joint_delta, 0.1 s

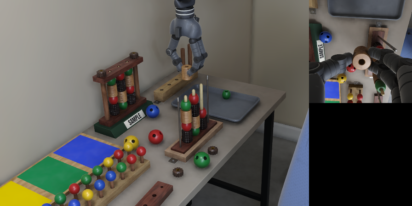R joints 133 31 -121 115 -69 29 -19, 681 -137 231, 1 1 -100, -99 -14 -1, 25, tips 0 -25 176, 15 23 178, -15 23 178. Torso joints 519. Base. Camera -247 945 840, 63 -62 -46, -73 -68 -7

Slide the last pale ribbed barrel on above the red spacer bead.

R522506519532491522529485t500508498i500495499m500493498 T501 B500500500
